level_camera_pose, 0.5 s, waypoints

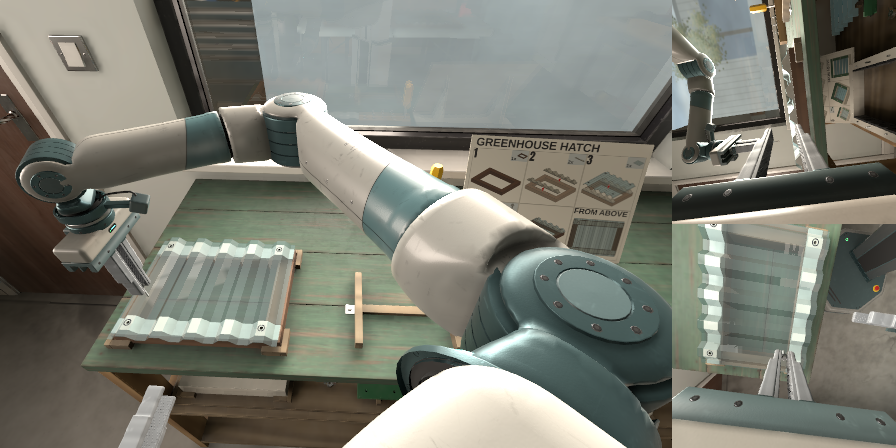R -380 504 351, 1 100 -3, -4 -3 -100, 11. L -294 575 170, 4 -1 100, 0 100 1, 40. Base. Head -45 44. Camera 643, 0 70 72, 100 0 0
R405626338501600497496497400011 L427644292504499600500600501040 B500500500 E500500

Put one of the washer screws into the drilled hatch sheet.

R393634329500600496496496400000 L426644292504499600500600501040
